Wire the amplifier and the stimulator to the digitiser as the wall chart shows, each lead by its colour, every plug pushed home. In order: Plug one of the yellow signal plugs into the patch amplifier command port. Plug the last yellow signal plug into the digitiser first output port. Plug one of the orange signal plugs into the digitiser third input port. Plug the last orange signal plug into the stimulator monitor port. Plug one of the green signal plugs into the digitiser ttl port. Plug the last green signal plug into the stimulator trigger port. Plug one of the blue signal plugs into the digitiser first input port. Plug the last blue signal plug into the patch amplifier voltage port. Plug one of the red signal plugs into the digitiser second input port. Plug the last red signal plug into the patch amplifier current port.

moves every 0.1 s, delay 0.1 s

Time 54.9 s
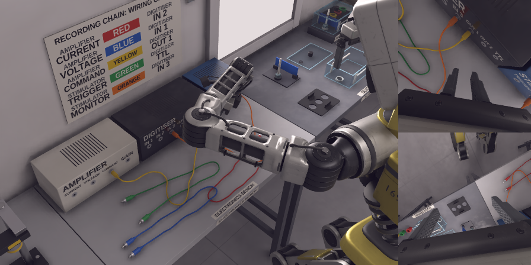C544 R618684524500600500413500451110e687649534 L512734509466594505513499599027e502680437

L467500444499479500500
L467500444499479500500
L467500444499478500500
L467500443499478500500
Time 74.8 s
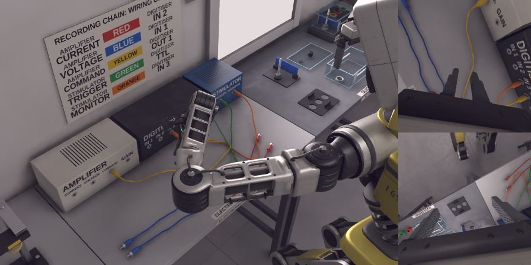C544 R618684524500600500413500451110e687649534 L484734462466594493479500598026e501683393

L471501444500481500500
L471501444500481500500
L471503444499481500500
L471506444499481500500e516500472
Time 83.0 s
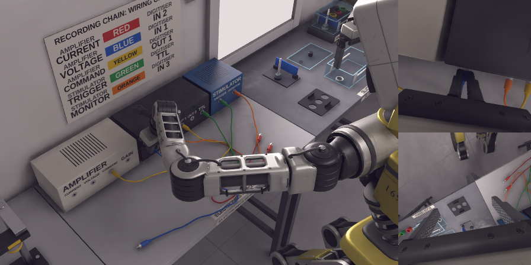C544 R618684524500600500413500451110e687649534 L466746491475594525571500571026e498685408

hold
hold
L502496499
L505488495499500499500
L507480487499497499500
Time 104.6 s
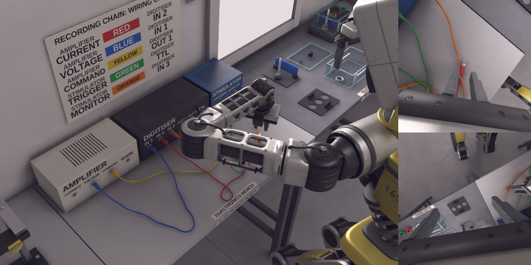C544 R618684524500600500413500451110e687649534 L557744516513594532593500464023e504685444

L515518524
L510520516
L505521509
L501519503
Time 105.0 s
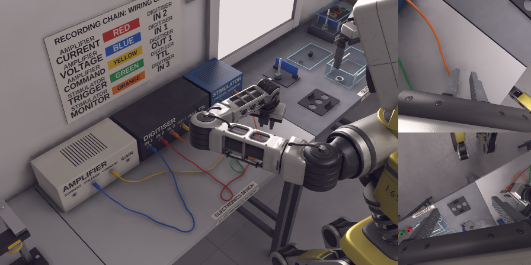C544 R618684524500600500413500451110e687649534 L561752524513594532593500464023e508690452

L499515501
L496510501
L492505501
L490501499
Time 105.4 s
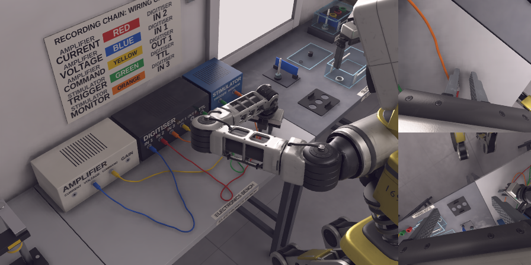C544 R618684524500600500413500451110e687649534 L560757525513594532593500464023e508692452

L491500495
L493500491
L494501488
L495501486
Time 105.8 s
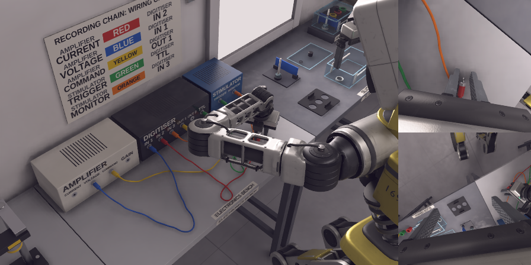C544 R618684524500600500413500451110e687649534 L556757521513594532593500464023e506692447

L496501486
L496500488
L496500490e497496493
L497500493
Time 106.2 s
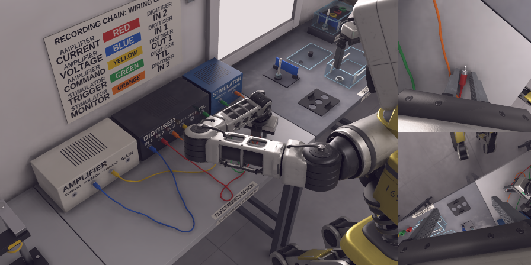C544 R618684524500600500413500451110e687649534 L555757516513594532593500464023e504691443

L499500497
hold
hold
L500500500500500500477
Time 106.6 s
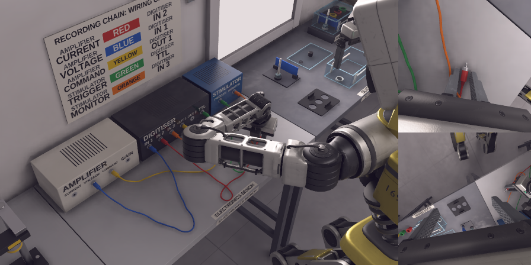C544 R618684524500600500413500451110e687649534 L554757515513594532593500464023e504691442

hold
hold
hold
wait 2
L505493493
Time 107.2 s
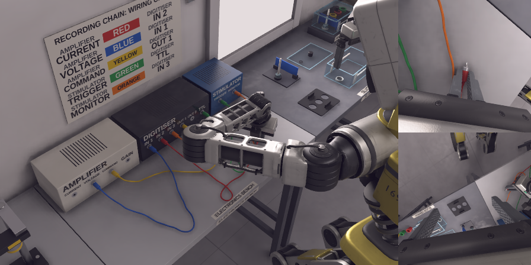C544 R618684524500600500413500451110e687649534 L554757515513594532593500464012e504691442

L510484484500498501500
L515474474500497501500
L515469466500496500500
L501469458500493500500
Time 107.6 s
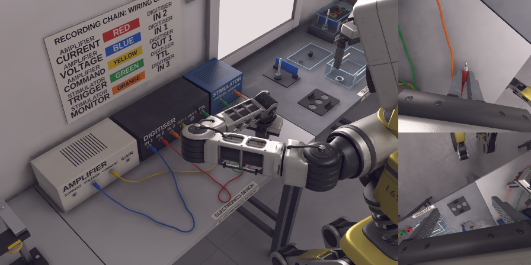C544 R618684524500600500413500451110e687649534 L559749507511594533594501467012e502687438

L483473453499489500500
L467480453499487499500
L456486456500487500500
L448491460500487500500
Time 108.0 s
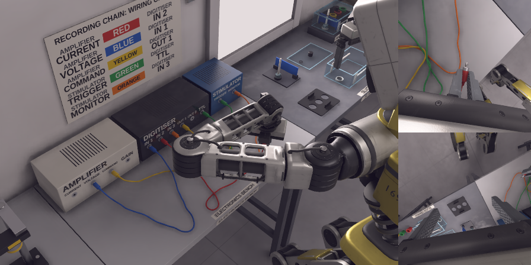C544 R618684524500600500413500451110e687649534 L550739488506594534598500482012e498683411

L444493463499486500500
L440495466499486500500
L438497469499487500500
L438498471500488500500
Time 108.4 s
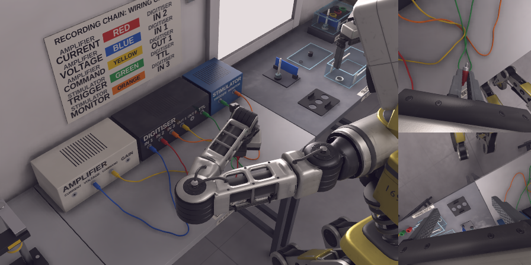C544 R618684524500600500413500451110e687649534 L526736472499594535600500502012e506682382

L437498472500488501500e520501464
Re499500500 L437498473500488501500e517504474
L437499474500488500500
L436499475500488500500
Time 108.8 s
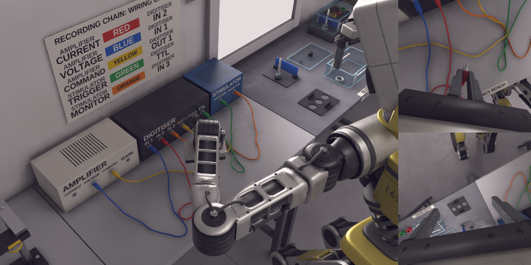C544 R618684524500600500413500451110e687649534 L499735461493594534598500519012e513683370

L436500475499488501500
L436500475499488501500
L436500475500488501500
L436500476500488500500
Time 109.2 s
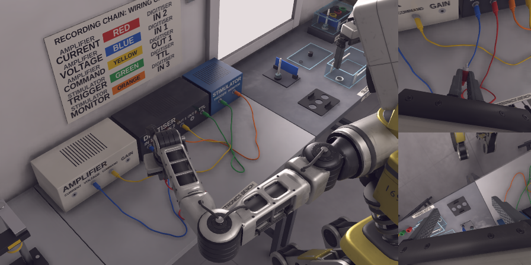C544 R618684524500600500413500451110e687649534 L472735450488594532593500536012e513682369

L436500477500488501500
L437504478500487501500
L438508478499486501500
L443516481499485501500
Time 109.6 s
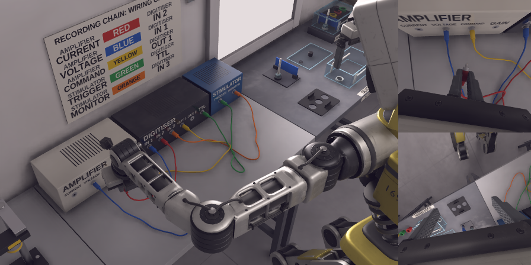C544 R618684524500600500413500451110e687649534 L444736439482594530585499553012e508682378

L452521485500485501500
L465521489500487501500
L477518493499490501500
L489510498
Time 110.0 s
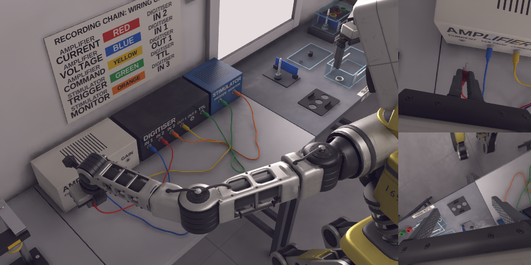C544 R618684524500600500413500451110e687649534 L426744433476594525573500569012e503684388

L497504500500498500500
hold
L500500501500500500500
hold
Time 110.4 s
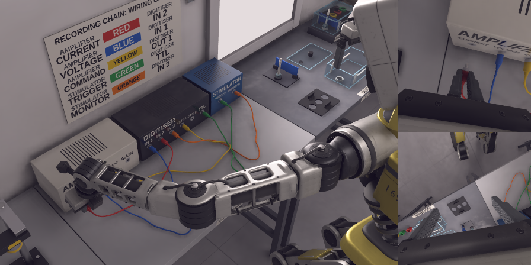C544 R618684524500600500413500451110e687649534 L424746432475594524570500571012e503684389

hold
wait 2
L499500501
L495501505
L491502509
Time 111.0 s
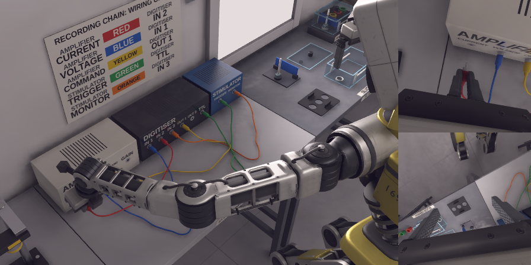C544 R618684524500600500413500451110e687649534 L424745433475594524570500571012e502684391

L488502512
L487501513
L489500511
L491500508
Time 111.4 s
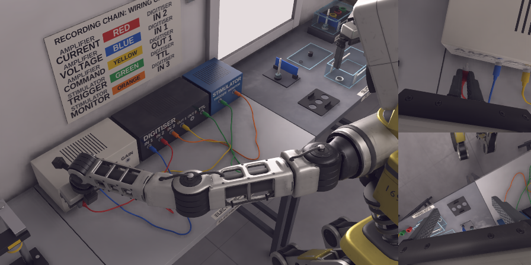C544 R618684524500600500413500451110e687649534 L419746438476594524570500571012e499686401

L493500506
L494500505
L492500507
L491500508
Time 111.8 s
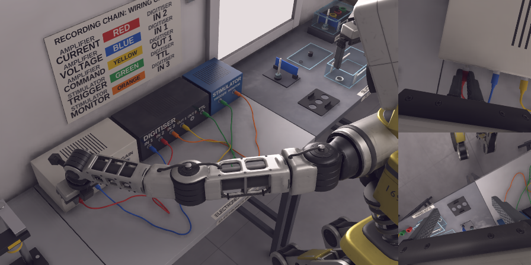C544 R619684523500600500413500451110e687649534 L417746440476594524571500571012e498687409

hold
hold
hold
L497500502
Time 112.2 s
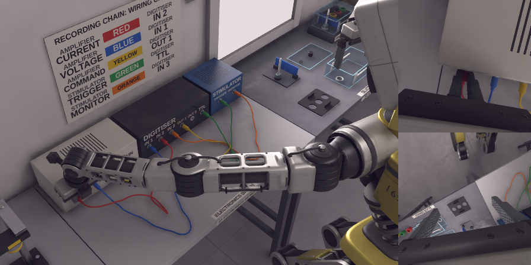C544 R619684523500600500413500451110e687649534 L416746441477595523571500571012e498687413

L500500500
L500500499
L500500500
L500500500
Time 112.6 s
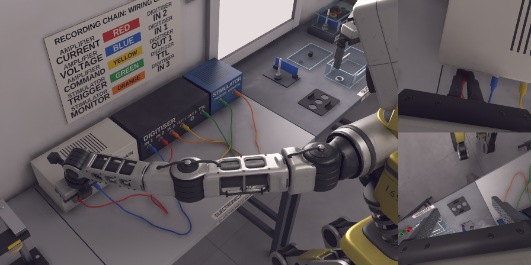C544 R618684524500600500413500451110e687649534 L416746441475594524570500571012e498687408

hold
L500500500500500500515
hold
hold
hold
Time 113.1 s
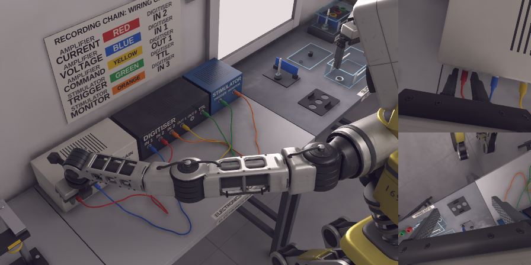C544 R618684524500600500413500451110e687649534 L416746441475594524570500571027e498687408

L501499499
L503492497
L506483494
L513474491
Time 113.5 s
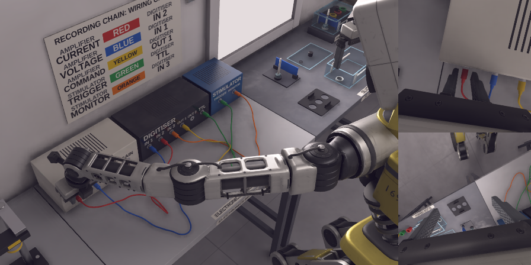C544 R618684524500600500413500451110e687649534 L417743440475594524570500571027e499685404

L520468490501500501500
L528467490503500502500
L535468491504500503500
L539469491504500503500
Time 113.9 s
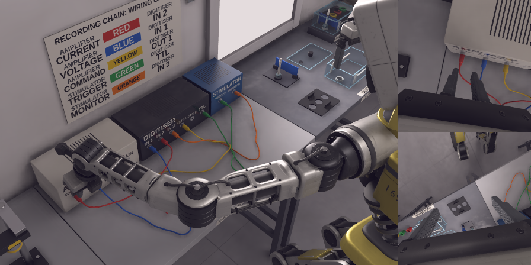C544 R618684524500600500413500451110e687649534 L428729435472592527570501571027e505682383

L541471492504501503540
L539474493504501503540
L534476494504500503540
L526481496503500502540e517506482
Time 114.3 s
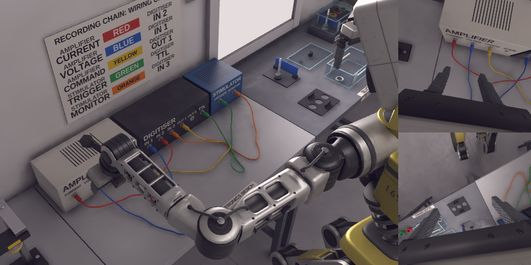C544 R618684524500600500413500451110e687649534 L445717432467589532570501571068e515682367

L519487497502500501540
L510494499501501500512
hold
hold
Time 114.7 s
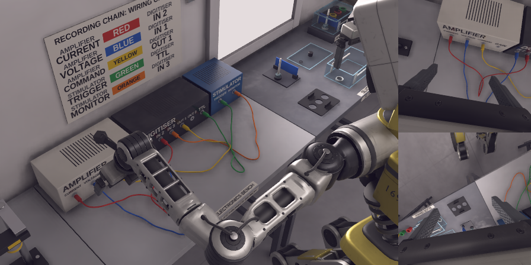C544 R618684524500600500413500451110e687649534 L450714431466588534571500571110e518684364

hold
hold
hold
hold
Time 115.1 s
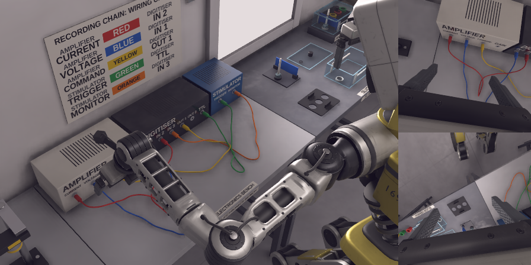C544 R618684524500600500413500451110e687649534 L450714431466588534571500571110e518684364

hold
hold
hold
hold
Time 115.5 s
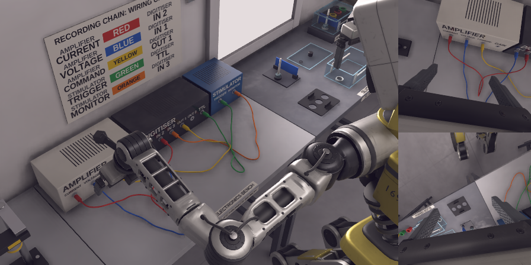C544 R618684524500600500413500451110e687649534 L450714431466588534571500571110e518684364

done
